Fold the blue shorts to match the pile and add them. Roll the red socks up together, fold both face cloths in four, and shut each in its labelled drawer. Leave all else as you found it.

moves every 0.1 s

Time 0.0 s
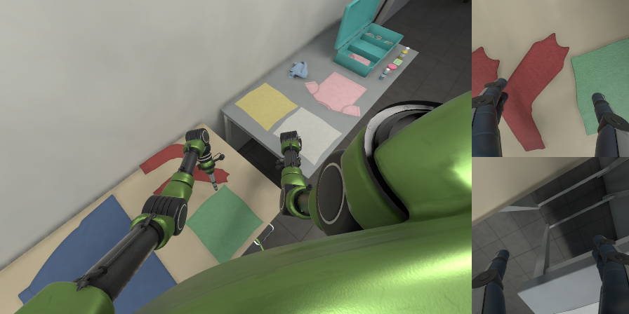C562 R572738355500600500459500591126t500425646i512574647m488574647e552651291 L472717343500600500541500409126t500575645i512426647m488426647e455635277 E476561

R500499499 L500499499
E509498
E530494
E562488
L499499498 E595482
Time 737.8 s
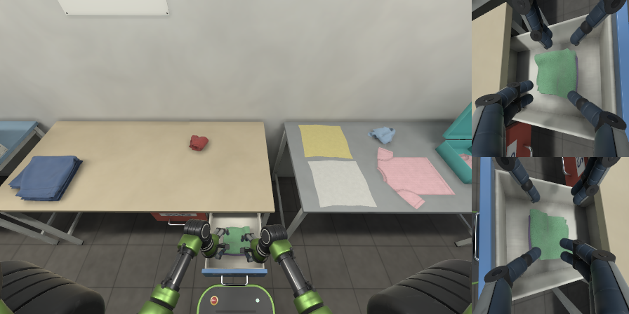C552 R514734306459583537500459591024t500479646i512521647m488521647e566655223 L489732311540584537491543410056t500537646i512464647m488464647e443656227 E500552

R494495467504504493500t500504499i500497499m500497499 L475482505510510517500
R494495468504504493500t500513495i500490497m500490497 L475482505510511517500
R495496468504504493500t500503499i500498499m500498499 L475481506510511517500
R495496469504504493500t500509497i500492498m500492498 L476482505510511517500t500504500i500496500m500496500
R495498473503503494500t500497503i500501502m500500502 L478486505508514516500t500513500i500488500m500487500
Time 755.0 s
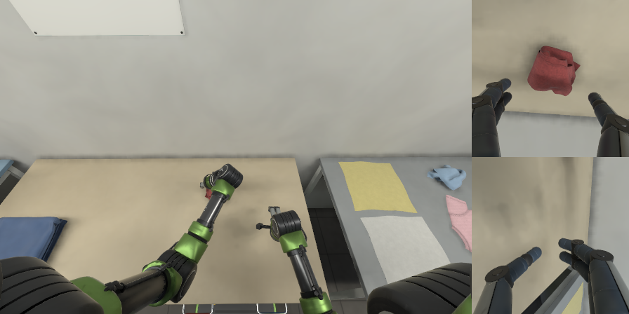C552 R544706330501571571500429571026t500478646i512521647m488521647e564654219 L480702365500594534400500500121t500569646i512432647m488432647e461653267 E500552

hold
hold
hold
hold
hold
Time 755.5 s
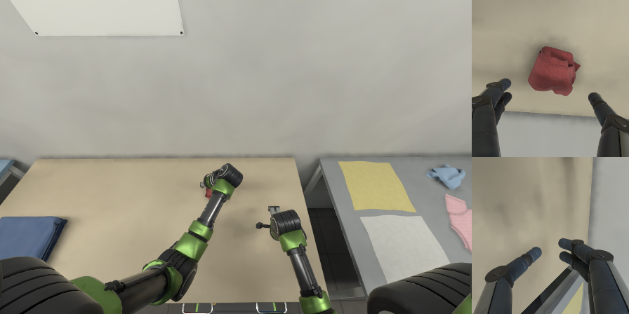C552 R544706331500571571500429571026t500478646i512521647m488521647e564654220 L480703366500594534400500500121t500569646i512432647m488432647e460653268 E500552

hold
hold
hold
hold
hold
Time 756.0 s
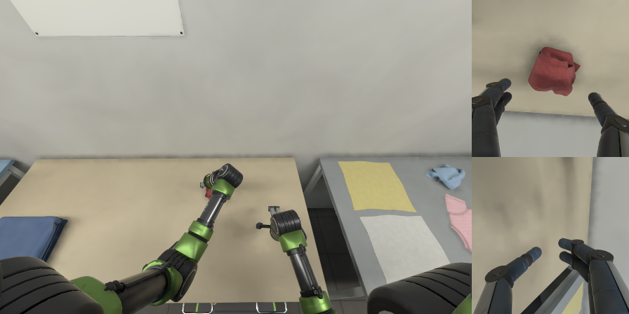C552 R544706331500571571500429571026t500478646i512521647m488521647e564654220 L480702366500594534400500500121t500569646i512432647m488432647e460653269 E500552

L498507503496502500500t500505500i500495500m500495500
L497514506492503501500
L496519509489505501500m500497500
L495521510488505501500
L495522511488505501500
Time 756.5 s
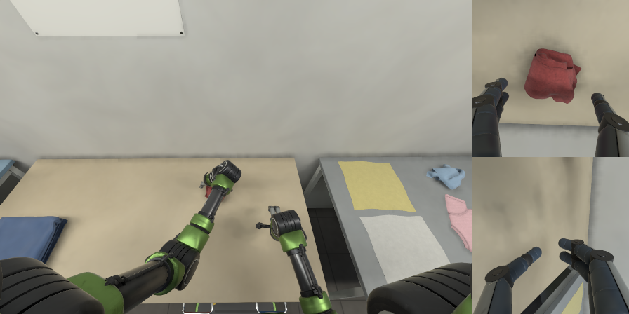C552 R544706331500571571500429571026t500478646i512521647m488521647e564654220 L479709368500597523400499505126t500575645i512427647m488427646e462651274 E500552

L495522510488505501500
L497521508490504501500
L498520504493502500500
L499519501495501499500
L499518500496500499500
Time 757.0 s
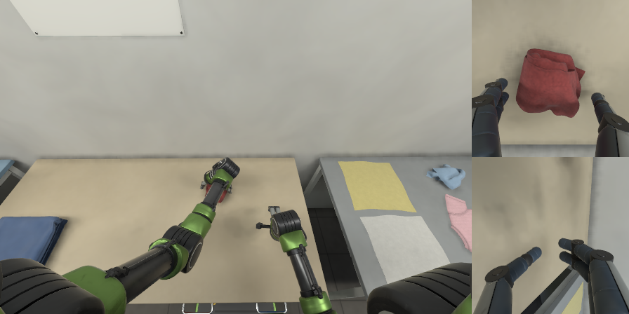C552 R544706331500571571500429571026t500478646i512521647m488521647e564654220 L478717371500599512400499509126t500575645i512427647m488427646e464646283 E500552

L499518500496500499500
L499517500496500499500
L500513500
hold
hold
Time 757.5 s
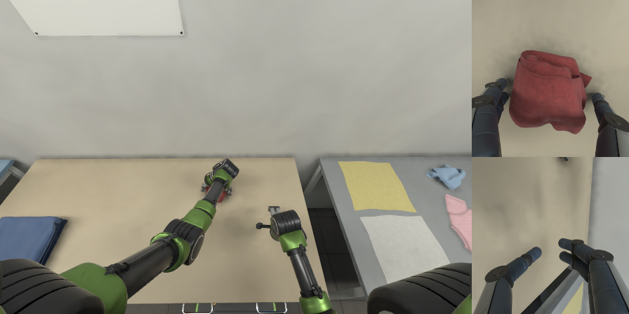C552 R544706331500571571500429571026t500478646i512521647m488521647e564654220 L478723371501600507400501509126t500575645i512427647m488427646e465644287 E500552

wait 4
Lt500499500i500501500m500502500
Lt500495502i500504501m500504502
Lt500499500i500501500m500501500
Lt500496501i500502501m500503501
Lt500499499i500501499m500501499
L499500499t500499500i500501500m500501500
Lt500501499i500500499m500499499
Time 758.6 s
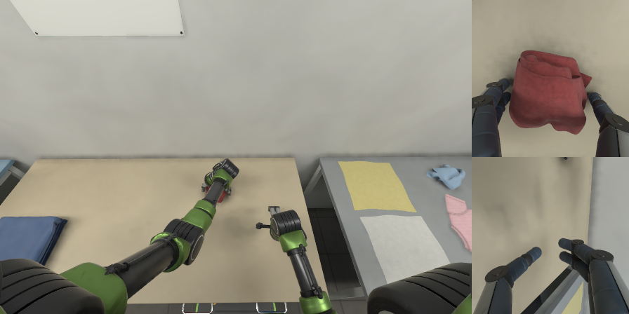C552 R544706331500571571500429571026t500478646i512521647m488521647e564654220 L478723371502600507400501509123t500570646i512430647m488431647e465644287 E500552

L499501499
Lt500499500m500501500
Lt500495501i500504501m500504501
Lt500499500i500501500m500501500
L500500500t500496501i500504501m500504501
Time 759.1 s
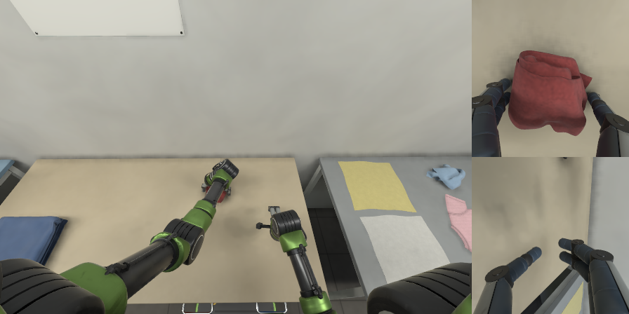C552 R544706331500571571500429571026t500478646i512521647m488521647e564654220 L478724371502600507400501509119t500568646i512432647m488433647e465644287 E500552

Lt500501500i500499500m500499500
L500500499t500497501i500502501m500502501
L500501499t500494501i500505501m500505501
Lt500492501i500507501m500507501
Lt500493501
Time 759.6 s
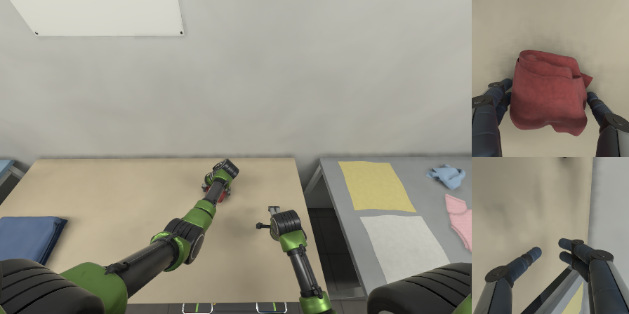C552 R544706331500571571500429571026t500478646i512521647m488521647e564654220 L478724371501600507400501509110t500564647i512435648m488437648e465644288 E500552

Lt500494501i500505501m500504500
Lt500494501i500505501m500503500
Lm500503500
Lt500495500i500506500
L500500498t500495500m500502500
Lt500495500i500506500m500502500
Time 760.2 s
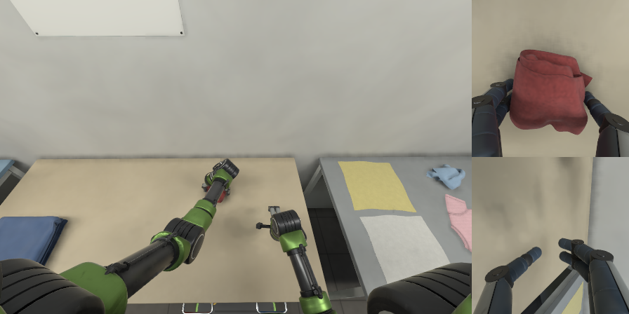C552 R544706331500571571500429571026t500478646i512521647m488521647e564654220 L478724371501600507400501509101t500559647i512439648m488442648e465644288 E500552

Lt500495500i500505500m500503500
L499501499t500495500i500505500m500504500
Lt500495500i500505501m500504500
Lt500495499i500505500m500504499
L500500499t500495499i500506500m500504499
Lt500495500i500507500m500504500
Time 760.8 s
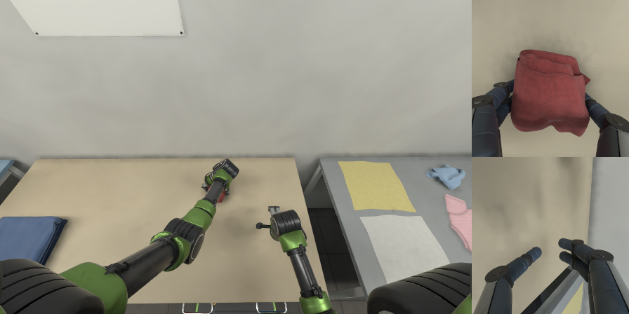C552 R544706331500571571500429571026t500478646i512521647m488521647e564654220 L478724371502600507400501509086t500550646i512446647m488449647e465644288 E500552

Lt500495500i500508500m500505500
Lt500495500m500505500
L499501498t500497499
Lt500498499i500504499m500503499
hold
L499500499i500503500
Lt500501500i500501500m500499500
Lt500503500i500499500m500498500
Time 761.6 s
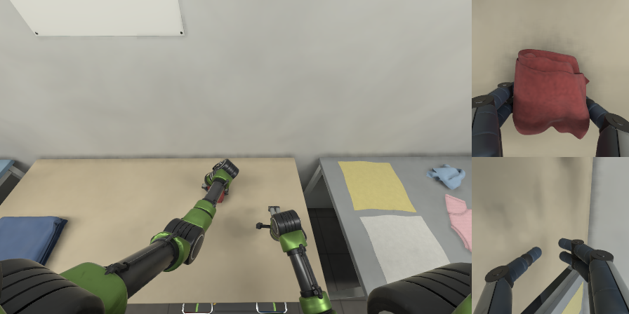C552 R544706331500571571500429571026t500478646i512521647m488521647e564654220 L478724371502600507400501509074t500545645i512454646m488455647e465644288 E500552

Lt500504500m500497500
Li500498500
hold
Lt500499500i500501500m500502500
L500500499t500496500i500503500
Lt500493500i500506500m500505500
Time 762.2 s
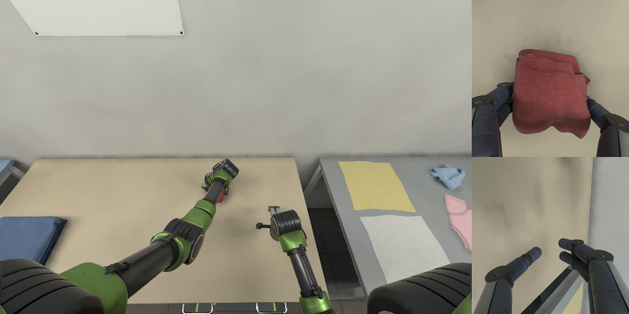C552 R544706331500571571500429571026t500478646i512521647m488521647e564654220 L478724371502600507400501509078t500548645i512453646m488453647e465644288 E500552

Lt500490500i500509500m500507500
Lt500493500i500507500
Li500506500m500505500
Li500503500m500502500
Lt500501500i500500501m500499500
Lt500504500i500497500m500497500
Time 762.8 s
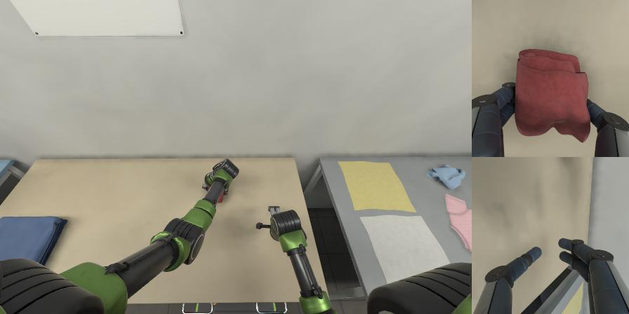C552 R544706331500571571500429571026t500478646i512521647m488521647e564654220 L478724371502600507400501509063t500540645i512460646m488460647e465644288 E500552

Lt500505500i500496500m500496500
Li500495500
hold
Li500496501
Li500496501
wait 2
Lt500497500i500501500m500502500
Lt500494500i500505500m500505500
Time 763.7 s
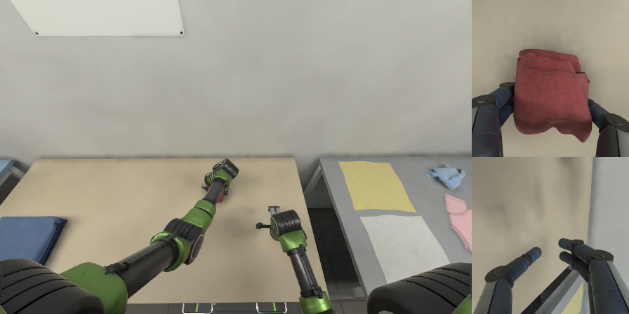C552 R544706331500571571500429571026t500478646i512521647m488521647e564654220 L478724371502600507400501509072t500545645i512456647m488456647e465644288 E500552

Lt500490500i500508500m500507500
Li500508500m500507500
L499500499t500492499i500508499m500507499
Li500507499
Lt500498500i500504500m500503500
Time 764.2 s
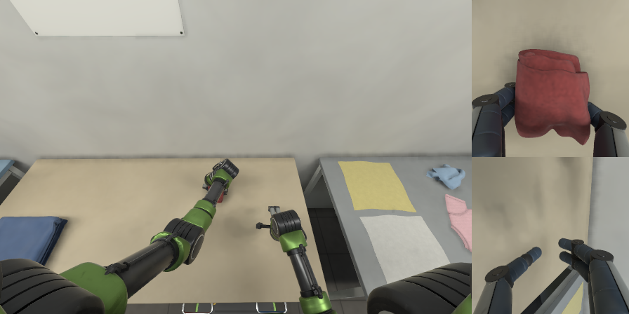C552 R544706331500571571500429571026t500478646i512521647m488521647e564654220 L478724371502600507400501509053t500534645i512463646m488465646e465644288 E500552

Lt500502501i500500501m500499501
L500499499t500506501i500497501m500496501
Lt500506500
Lt500506500i500496500
Lt500503500
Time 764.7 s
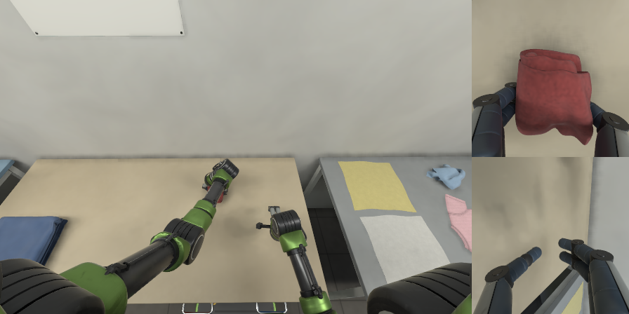C552 R544706331500571571500429571026t500478646i512521647m488521647e564654220 L478724371502600507400501509060t500540645i512463646m488462647e465644288 E500552

Lt500499500i500499500m500501500
Lt500497500i500502500m500502500
Lt500493499i500505500m500505499
L499500499t500490499i500508500m500507499
Lm500506499
Lt500496500i500506500m500504500
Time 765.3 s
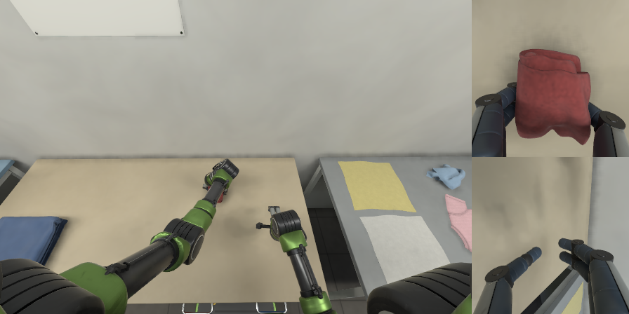C552 R544706331500571571500429571026t500478646i512521647m488521647e564654220 L478724371502600507400501509046t500531645i512467646m488468646e465644288 E500552

Lt500498500i500505500m500503500
hold
Lt500500501i500502500
Lt500503501i500499500m500498501
Lt500505500i500496500m500495500
Lt500505500i500495500m500495500
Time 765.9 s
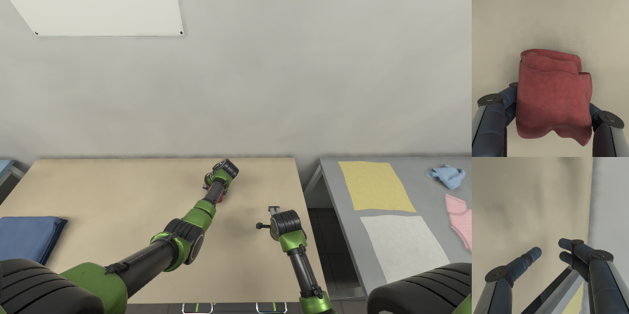C552 R544706331500571571500429571026t500478646i512521647m488521647e564654220 L478724371502600507400501509048t500533645i512469646m488468646e465644288 E500552

Lt500505500
Li500496500
Lt500500501i500499500m500501500
Lt500495500i500503500m500503500
Lt500491499i500507500m500506500
Lt500490498i500507499m500506499
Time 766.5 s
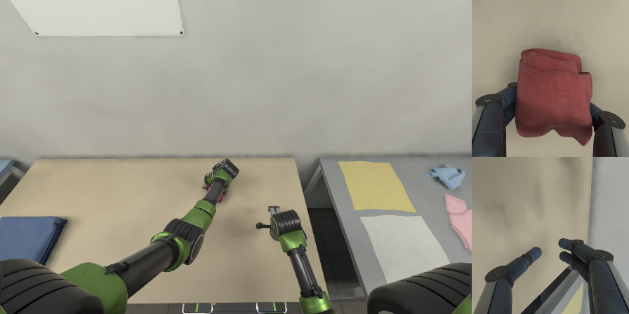C552 R544706331500571571500429571026t500478646i512521647m488521647e564654220 L478724371501600507400501509047t500532645i512468646m488468646e465644288 E500552

Lt500491498i500508499m500507499
Lt500495499
hold
L500500499t500499501
Lt500500501i500501501m500501501
Lt500501501m500500501
hold
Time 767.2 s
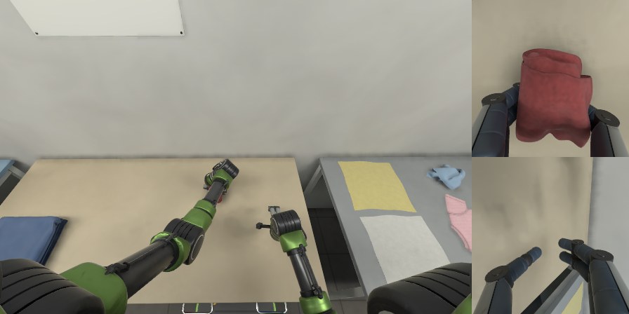C552 R544706331500571571500429571026t500478646i512521647m488521647e564654220 L478724371502600507400501509033t500525645i512475646m488474646e465644288 E500552

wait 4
Lt500501500i500499500
hold
hold
Lt500499500i500500501m500501500
Lt500496499i500503500m500504499
Lt500492498i500505499m500506498
L499500499t500492498i500506499m500506499
Li500506499m500505499
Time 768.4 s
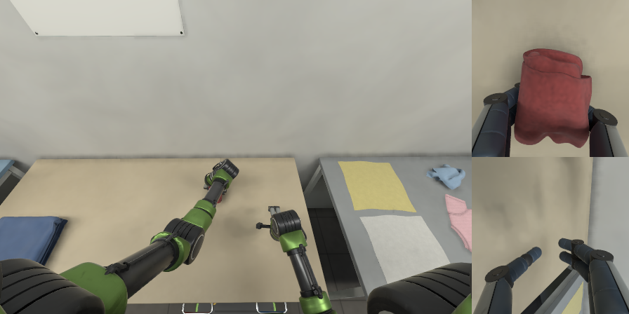C552 R544706331500571571500429571026t500478646i512521647m488521647e564654220 L478724371502600507400501509024t500520643i512478646m488479645e465644288 E500552

Lt500496499i500505499
Lt500496500i500505500m500504500
hold
Lt500497500i500504500m500503500
Lt500498500
Lt500499500m500501500
Lt500500501i500502500
Lt500501500i500501500m500500501
Lt500501500
hold
L500499499t500500501
L500497499i500500501m500499500
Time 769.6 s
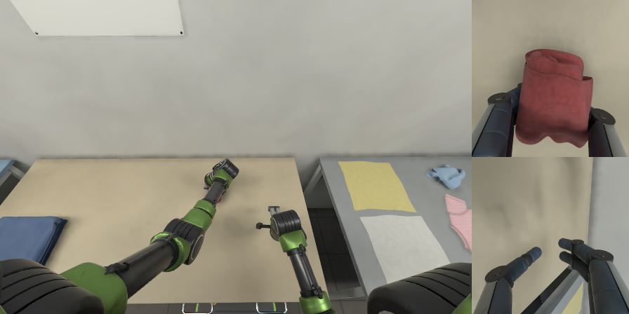C552 R544706331500571571500429571026t500478646i512521647m488521647e564654220 L478724371502600507400501509022t500520645i512481646m488481647e465644288 E500552

L500496499
L500495499i500501500m500500499
L500494499m500501500
L500494499
L500494499
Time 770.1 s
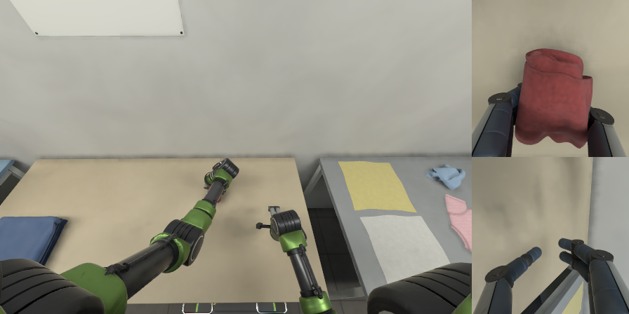C552 R544706331500571571500429571026t500478646i512521647m488521647e564654220 L478722371502600507400501509023t500520646i512480647m488481647e465644287 E500552

L500494499
L500493499
L500491498
L500490498
L500489497
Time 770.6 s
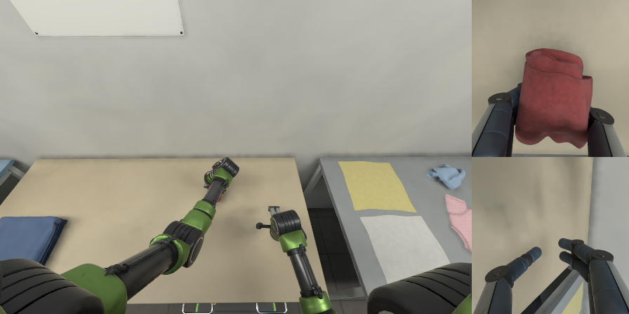C552 R544706331500571571500429571026t500478646i512521647m488521647e564654220 L478719370502600507400501509023t500520646i512480647m488481647e465645286 E500552

L500489497
L499489497
L499489497
L499489497
L500490497
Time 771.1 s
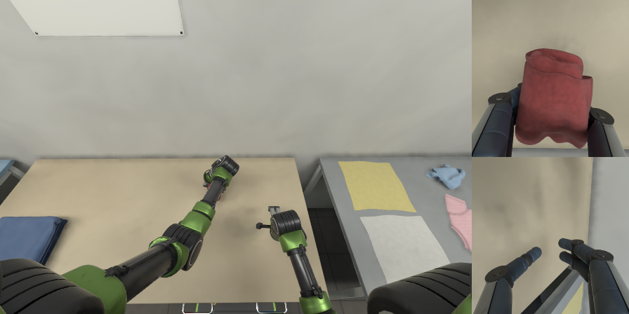C552 R544706331500571571500429571026t500478646i512521647m488521647e564654220 L478716370502600507400501509023t500520646i512480647m488481647e464646284 E500552

hold
L500496499
hold
hold
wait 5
B499500500
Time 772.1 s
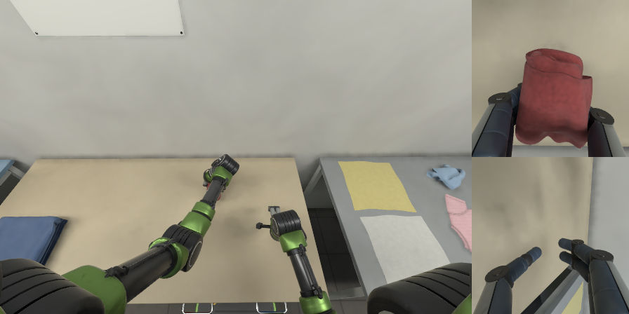C552 R544706331500571571500429571026t500478646i512521647m488521647e564654220 L478714369502600507400501509023t500520646i512480647m488481647e464646284 E500552

B497501500
B496501500
B494501500
B493501500
B492502500
